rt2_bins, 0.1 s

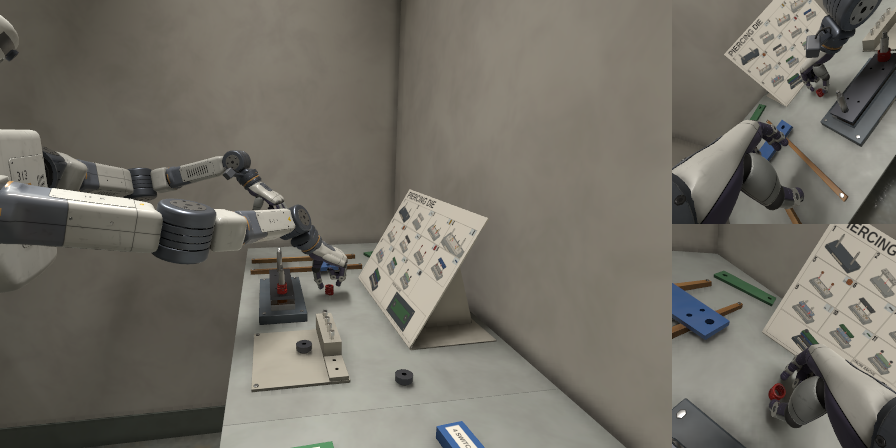R 739 106 812, 3 19 -98, 100 2 3, 19, tips 16 23 124, 15 71 126, 6 44 74, -10 40 66, -22 39 60. L 620 335 924, 0 0 -100, -88 47 0, 65, tips 15 -7 125, 24 -86 126, 7 -87 126, -10 -40 66, -22 -39 59. Base. Camera 431 -903 1209, 30 93 -22, 95 -31 0

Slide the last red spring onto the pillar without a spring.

0 128 128 127 128 128 128 215 128 126 128 128 129 128 128 128 128 128 128 128 128 128 128 128 128 128 128 128 128 84 128 128 128 128 128 128 128 128 128 128 128 128 128 128 128 128 128 128
